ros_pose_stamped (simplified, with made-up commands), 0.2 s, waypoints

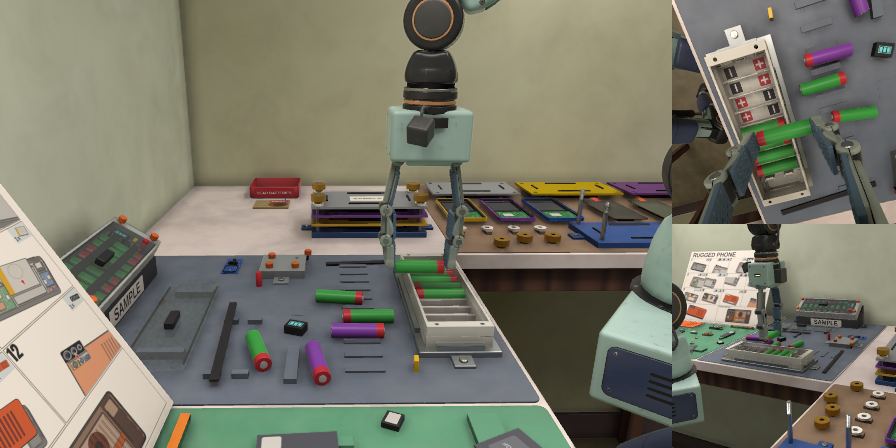R 327 145 907, 1 0 -100, 76 65 1, 65. Base. Camera -9 705 1146, 62 -72 -30, -76 -65 0
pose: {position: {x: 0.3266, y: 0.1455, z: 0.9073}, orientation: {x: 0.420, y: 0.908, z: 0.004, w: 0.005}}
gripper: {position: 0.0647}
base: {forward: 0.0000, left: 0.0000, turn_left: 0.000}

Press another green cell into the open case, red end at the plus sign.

pose: {position: {x: 0.2963, y: 0.1410, z: 0.9003}, orientation: {x: 0.415, y: 0.910, z: 0.002, w: 0.001}}
gripper: {position: 0.0571}
base: {forward: 0.0002, left: -0.0002, turn_left: 0.000}
